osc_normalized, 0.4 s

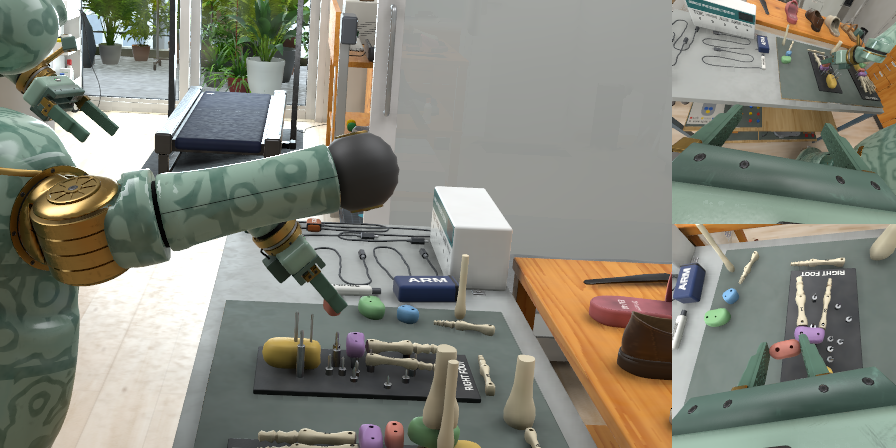R 518 -230 111, 56 -33 -76, -51 -86 0, 41. L 462 284 279, 37 -73 -57, -86 -51 9, 110. Base. Camera -525 -1144 635, 72 63 -28, 67 -74 6

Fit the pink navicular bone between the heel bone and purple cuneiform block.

[-0.102, -0.150, -0.028, 0.005, 0.008, -0.346, 0.43, 0.000, 0.000, 0.000, 0.000, 0.000, 0.000, -1.00, 0.000, 0.000, 0.000]
